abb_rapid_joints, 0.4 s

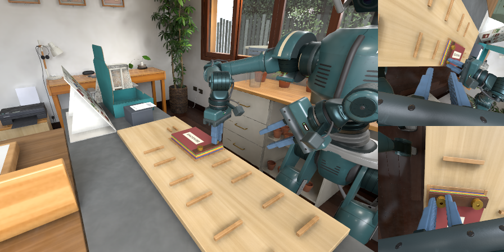R joints 60 61 -66 122 -104 95 -51, 379 -250 68, 1 0 -100, 95 32 1, 18. L joints 66 37 -68 122 -103 55 89, 389 -39 170, 13 -76 -64, 11 -63 77, 30. Torso joints 432. Base. Camera 809 232 423, -49 -76 -43, -84 55 -1
T_ROB_R: MoveAbsJ [60.4,61.0,-65.7,122.0,-103.6,95.3,-51.1], vmax, fine, tool0;
T_ROB_R: g_MoveTo 17.7;
T_ROB_L: MoveAbsJ [65.9,37.0,-68.2,122.0,-102.7,55.2,89.3], vmax, fine, tool0;
T_ROB_L: g_MoveTo 30.1;
Set_torso [431.6];
Set_base [0.0,0.0,0.0];

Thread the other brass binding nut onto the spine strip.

T_ROB_R: MoveAbsJ [57.5,60.3,-62.6,121.9,-104.3,96.5,-4.7], vmax, fine, tool0;
T_ROB_R: g_MoveTo 0.0;
T_ROB_L: MoveAbsJ [65.9,37.1,-68.2,122.1,-102.7,55.2,89.4], vmax, fine, tool0;
